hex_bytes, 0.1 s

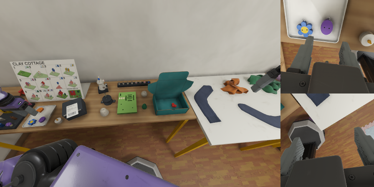R 517 273 246, 0 100 0, 95 0 -32, 94. L -660 500 273, 1 100 2, 100 -1 4, 49. Base. Head 18 49. Camera 1404, 0 76 65, 100 0 0

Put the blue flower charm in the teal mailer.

7FF7FC7FE8008008000007F97C48138008008007B1800800800800800
